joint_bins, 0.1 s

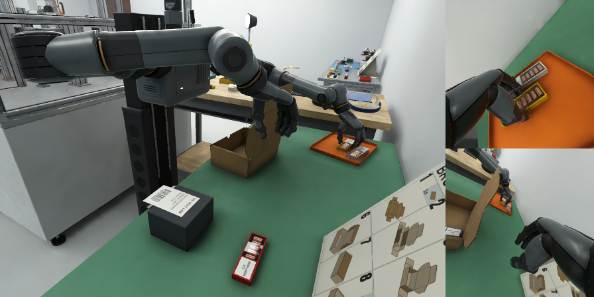R joints 28 94 -18 123 110 -51 -17, 523 -239 1054, 9 11 -99, 59 80 14, 28, tips 17 24 124, 26 69 125, 6 69 125, -15 69 121. L joints 44 56 -48 78 64 -46 11, 702 318 844, 0 0 -100, -96 29 0, 35, tips 17 -21 124, 26 -73 125, 6 -73 124, -15 -72 121. Torso joints 637. Base. Camera 674 -783 1275, -42 79 -44, 88 48 3

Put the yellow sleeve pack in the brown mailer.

127 129 129 128 129 128 128 76 128 128 128 128 128 128 128 128 128 128 128 128 129 131 130 132 129 124 129 55 128 128 128 128 128 128 128 128 128 128 128 128 128 128 128 128
